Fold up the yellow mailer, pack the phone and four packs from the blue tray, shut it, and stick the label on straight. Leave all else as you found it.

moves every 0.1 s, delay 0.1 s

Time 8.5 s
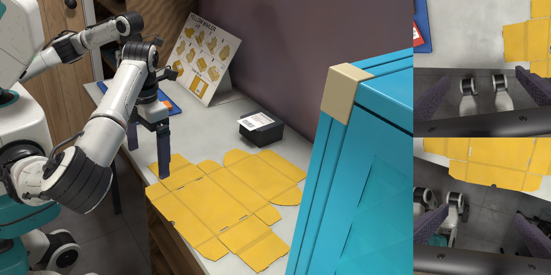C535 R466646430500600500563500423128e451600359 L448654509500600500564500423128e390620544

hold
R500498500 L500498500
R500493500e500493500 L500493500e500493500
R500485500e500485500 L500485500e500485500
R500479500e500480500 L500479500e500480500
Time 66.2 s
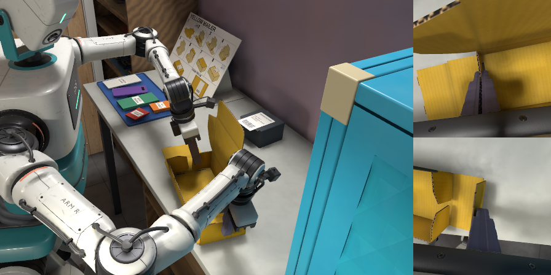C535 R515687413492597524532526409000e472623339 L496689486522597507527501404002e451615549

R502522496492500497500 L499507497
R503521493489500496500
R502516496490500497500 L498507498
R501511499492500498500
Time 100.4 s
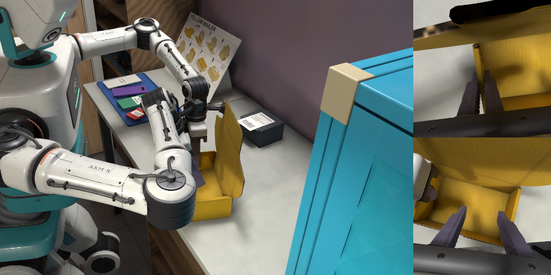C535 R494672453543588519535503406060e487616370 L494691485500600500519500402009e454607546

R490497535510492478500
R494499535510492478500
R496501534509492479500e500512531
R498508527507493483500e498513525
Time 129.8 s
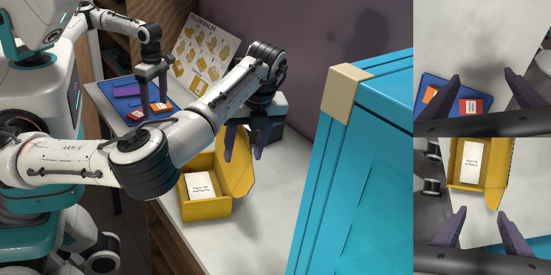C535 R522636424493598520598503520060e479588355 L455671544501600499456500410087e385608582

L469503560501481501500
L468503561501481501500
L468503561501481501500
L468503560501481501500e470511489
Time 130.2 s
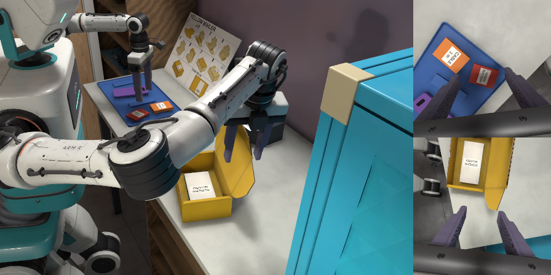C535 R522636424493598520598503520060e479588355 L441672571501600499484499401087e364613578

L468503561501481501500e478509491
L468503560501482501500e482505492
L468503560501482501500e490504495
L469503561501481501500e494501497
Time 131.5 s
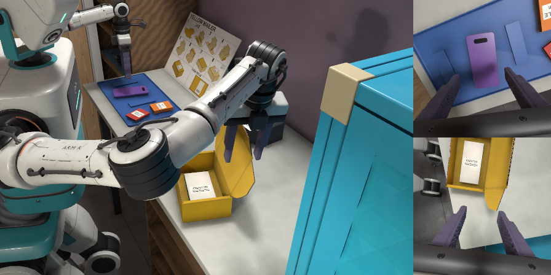C535 R522636424493598520598503520060e479588355 L419674614500600500530500405087e356616575

L500522499
L501542499
L501541500
L501532500
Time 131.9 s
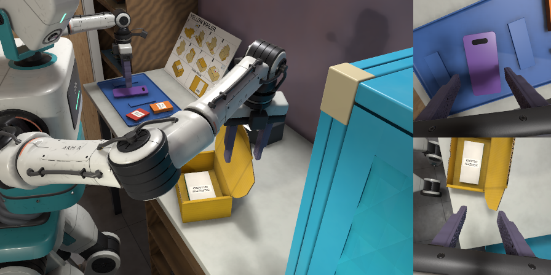C535 R522636424493598520598503520060e479588355 L419685614500600500530500405087e356616575

L501524499e501504500
L500518500e501505500
L500509501e500500500
L500503500
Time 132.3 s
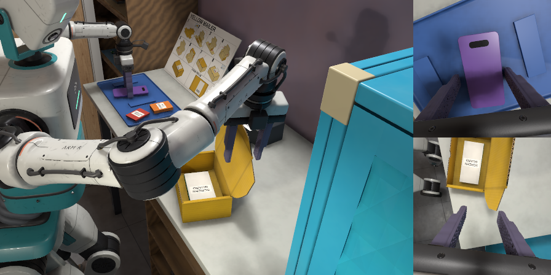C535 R522636424493598520598503520060e479588355 L420695614500600500530500405087e357617575

hold
hold
L500479500
L500458500
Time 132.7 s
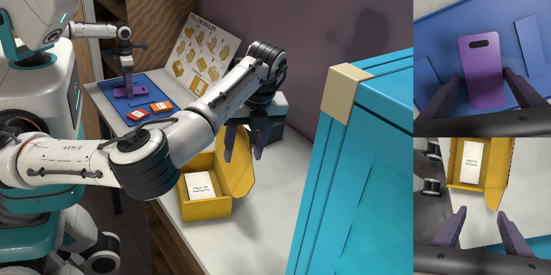C535 R522636424493598520598503520060e479588355 L420692614500600500530500405087e356616575

L499451500
L499455500
L500473500
hold
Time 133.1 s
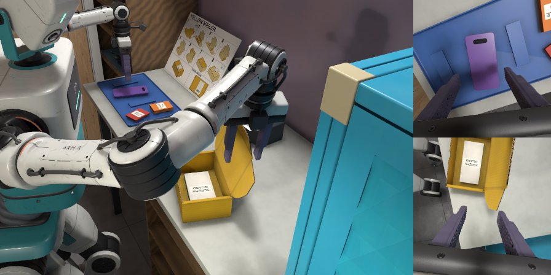C535 R522636424493598520598503520060e479588355 L420675614501600500530500405087e355616574

L500499500
L500500500e501504500
hold
hold
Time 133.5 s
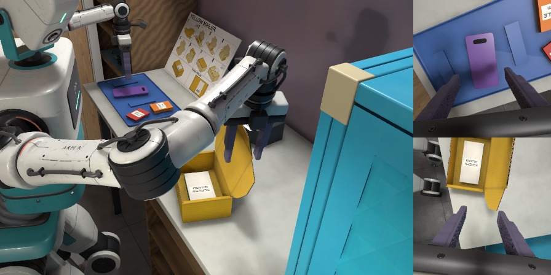C535 R522636424493598520598503520060e479588355 L420674614500600500530500405087e356616575

L500522500
L500541500
L500541500
L501532500
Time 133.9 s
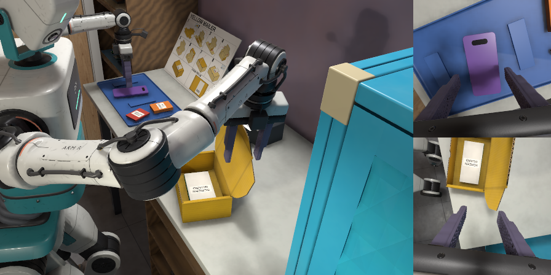C535 R522636424493598520598503520060e479588355 L420687614500600500530500405087e356616575

L500524500
L500518500
L500509500
hold
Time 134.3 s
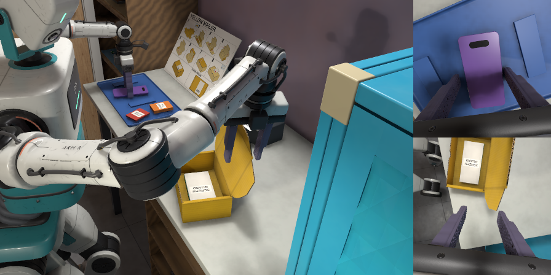C535 R522636424493598520598503520060e479588355 L420695614500600500530500405087e357616575

L500500500
hold
L501500500500500500460
L503500499500500500460
L504500498500500500460
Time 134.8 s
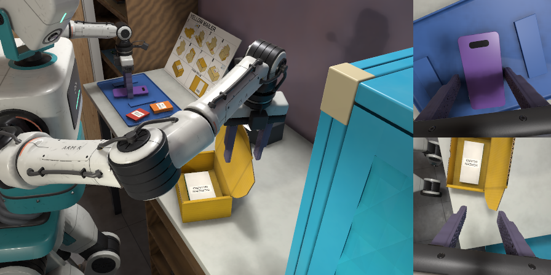C535 R522636424493598520598503520060e479588355 L420695614500600500530500405087e357615575

L503500499500500500460
L501496500500500500460e499504499
L499472499500500500490
L500449494500502499490
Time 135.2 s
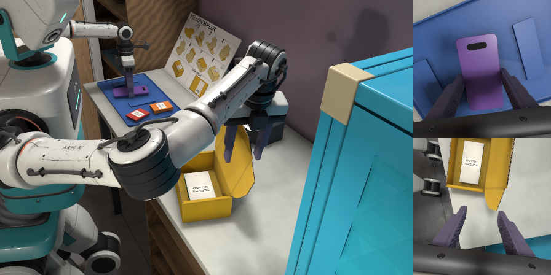C535 R522636424493598520598503520060e479588355 L421693613500600500530500405069e356616575

L509453476500508500490
L520470457500514501500
L527484447500517501500e506500503
L530492443499518500500e511501505
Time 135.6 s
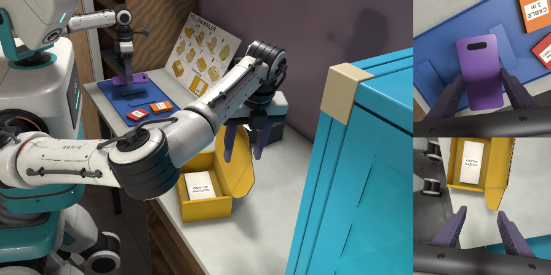C535 R522636424493598520598503520060e479588355 L427676600500600501516501401069e356616575

L531495442499518500500
L530496441499518500500
L530497441499519500500
L531496441499519500500
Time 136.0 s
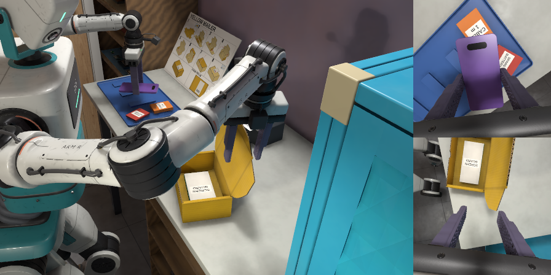C535 R522636424493598520598503520060e479587355 L438674578500600501492501400069e363614578

L531495441499518500500
L530495441499518499500
L530496441499519499500
L530496441499519500500
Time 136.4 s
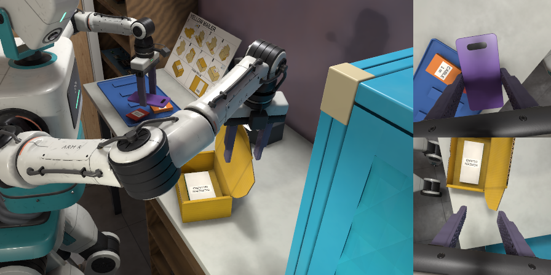C535 R522636424493598519598503520060e479587355 L451672552500600501464501407069e382608582

L531496441499518500500e563482493
L530496441499518500500
L530495442499518499500
L530497441499518499500
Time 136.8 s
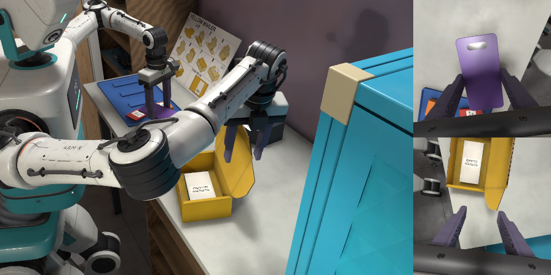C535 R522636424493598519598503520060e479588355 L464671526500600501439501420069e410601578

L531498441499519500500e560490467
L531499441499519500500e556491461
L531500441499518499500e551494456
L532501442499518499500
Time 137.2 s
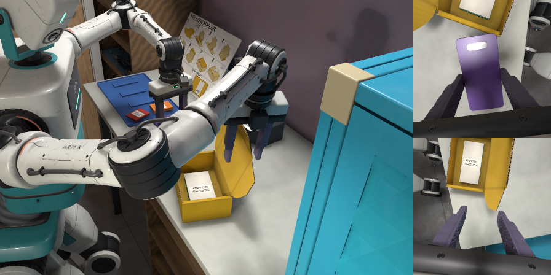C535 R522636424493598520598503520060e479588355 L477670500500600501419500441069e437597563

L532502442499518499500
L532504442499518499500
L532506443499518499500e531506445
L530507447499517499500e524506447
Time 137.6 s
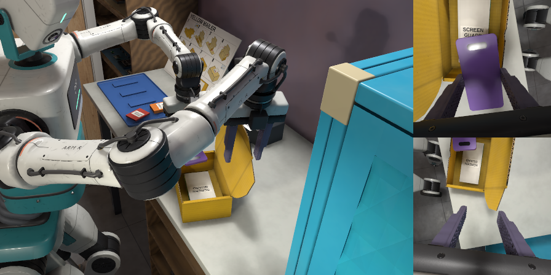C535 R522636424493598519598503520060e479588355 L490671474500600500406500465069e456598540

L519505467499511499500e513503466
L507501489e503502491
Le500501501
hold
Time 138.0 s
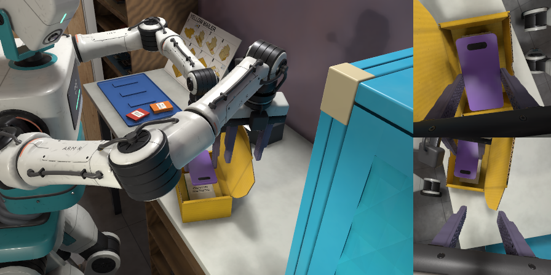C535 R522636423493598520598503520060e479588355 L498673459500600500402500481069e462600525

L501503500
L501519500
R500500500 L500535500
L500538500
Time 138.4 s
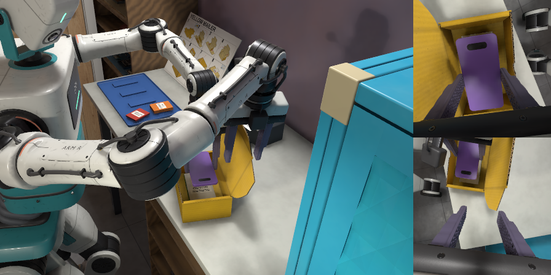C535 R522636423493598520598503520060e479588355 L499677459500600500402500481069e462602525

L500533500e502515497
L500525500
L500516500
L500507500
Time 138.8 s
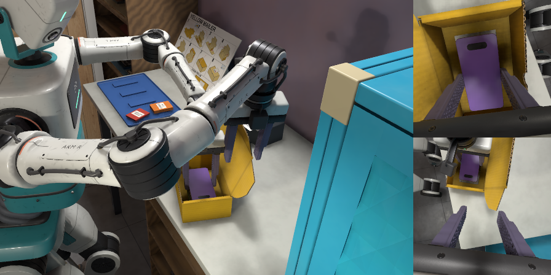C535 R522636423493598520598503520060e479587355 L499692459500600500402500481069e463610524

hold
hold
L500502500500500500514
L500502500500500500510
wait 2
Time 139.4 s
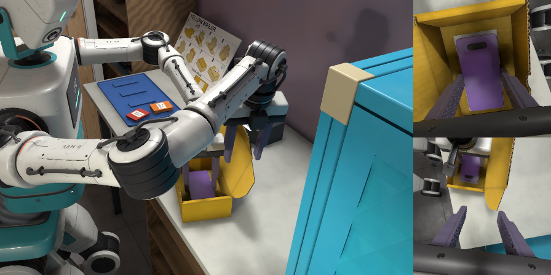C535 R522636423493598520598503520060e479587355 L499693459500600500402500481077e463610524

hold
hold
L499487500
L499460501500499500500
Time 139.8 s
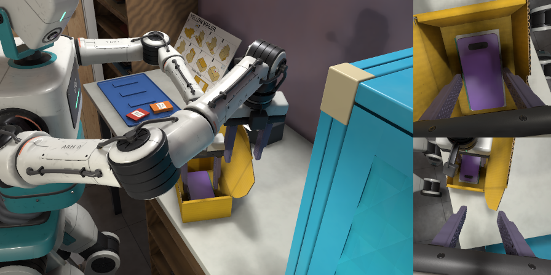C535 R522636423493598520598503520060e479587355 L499693459500600500402500481079e463610524

L494446511500494499500e493470516
L484454528500487500500e486469530
L477470544500481501500e479480543
L475485554500476501500e472490551
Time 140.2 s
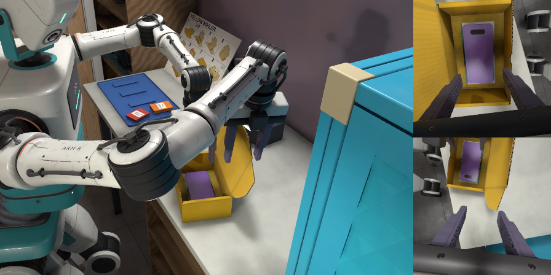C535 R522636423493598520598503520060e479588355 L494673468501600499405501468079e460599532

L474496560500473501500e466496552
L475500562500472501500e461499550
L477501563500473501500e457501546
L479501564501473501500
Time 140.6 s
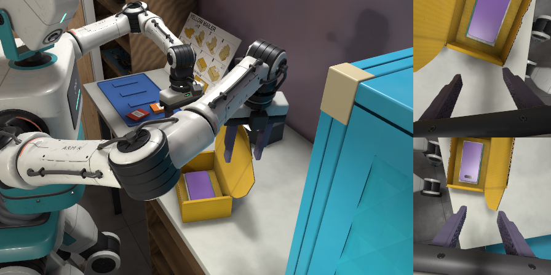C535 R522636423493598520598503520060e479588355 L483670498502600499429501429079e440597560

L480502564501473502500
L480503564500473502500
L480503564500473501500
L481503563501473501500e449507521
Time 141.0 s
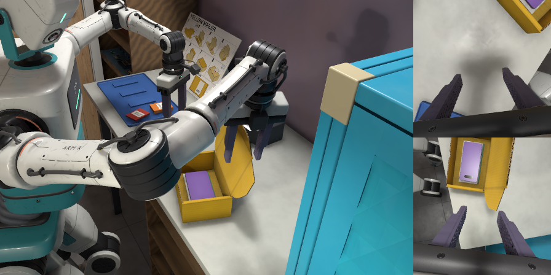C535 R522636423493598520598503520060e479588355 L476671522501600499459499409079e423600573

L481503563501473501500e452508515
L481503563501473501500e454509511
L481503562501474500500
L481503562501474500500
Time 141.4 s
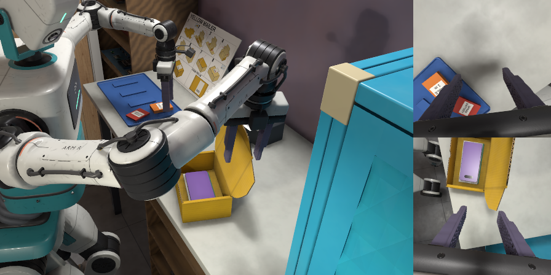C535 R522636423493598520598503520060e479588355 L468672551501600499500499400079e401604581

L480503563500473501500
L481503563500473501500
L485502548501480500500
L493501522502491500500
